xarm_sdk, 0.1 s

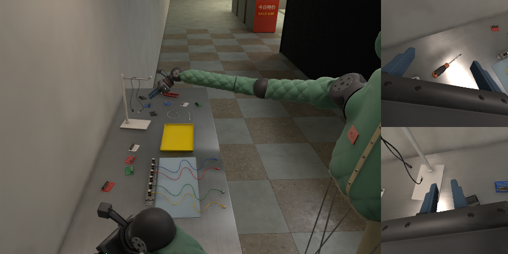R 923 -858 1001, 79 10 -61, 12 -99 0, 26. L 920 302 1119, 63 -42 -66, -55 -83 0, 110. Base. Camera 725 803 1721, -2 -87 -49, -100 2 0
right.set_servo_cartesian([923.5, -857.6, 1001.4, -179.8, -52.4, 6.9])
right.set_gripper_position(202)
left.set_servo_cartesian([919.6, 301.8, 1118.7, 179.9, -49.0, -33.6])
left.set_gripper_position(850)
base.move(0.0, 0.0, 0.0)

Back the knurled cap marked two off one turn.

right.set_servo_cartesian([911.6, -855.2, 1001.5, -179.9, -52.5, 7.0])
left.set_servo_cartesian([920.0, 301.9, 1118.3, 179.8, -49.0, -33.5])
base.move(-0.1, 0.0, 0.0)
